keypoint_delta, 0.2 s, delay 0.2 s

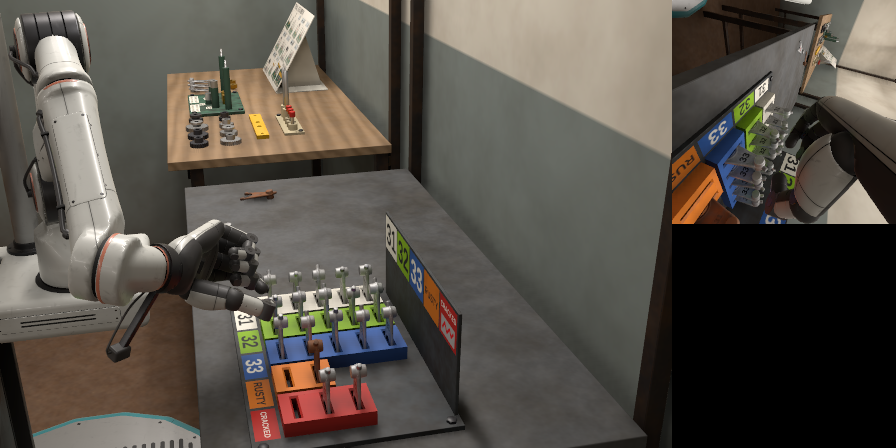R -108 552 1050, 87 44 20, -25 5 97, 27, tips 23 33 155, 23 101 157, 9 62 105, -14 57 94, -31 56 85. Base. Camera 665, -1 38 92, 100 2 0

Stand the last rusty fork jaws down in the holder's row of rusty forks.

R531471567510473524488510515t500499500i500501500m500500500r500501499l500500500 B500500500
